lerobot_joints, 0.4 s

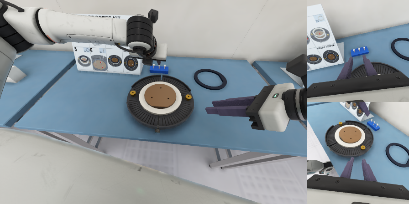R joints 92 73 -84 138 -90 56 11, 396 -133 115, 36 53 -76, 82 -57 -1, 33. L joints 104 36 -99 111 -126 78 85, 593 137 136, 72 5 -69, 7 -100 0, 40. Torso joints 312. Camera 142 19 413, 59 16 -79, 26 -97 0
{"right_j1.pos": 92.1, "right_j2.pos": 73.3, "right_j3.pos": -83.5, "right_j4.pos": 137.8, "right_j5.pos": -90.2, "right_j6.pos": 55.6, "right_j7.pos": 11.3, "right_grip.pos": 26, "left_j1.pos": 104.1, "left_j2.pos": 35.9, "left_j3.pos": -99.3, "left_j4.pos": 111.2, "left_j5.pos": -125.9, "left_j6.pos": 77.7, "left_j7.pos": 85.1, "left_grip.pos": 31, "t1.pos": 312.0}

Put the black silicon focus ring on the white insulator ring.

{"right_j1.pos": 92.1, "right_j2.pos": 74.3, "right_j3.pos": -83.3, "right_j4.pos": 137.7, "right_j5.pos": -89.7, "right_j6.pos": 55.9, "right_j7.pos": 10.5, "right_grip.pos": 26, "left_j1.pos": 101.4, "left_j2.pos": 19.7, "left_j3.pos": -99.6, "left_j4.pos": 97.7, "left_j5.pos": -127.3, "left_j6.pos": 75.6, "left_j7.pos": 86.3, "left_grip.pos": 31, "t1.pos": 311.0}
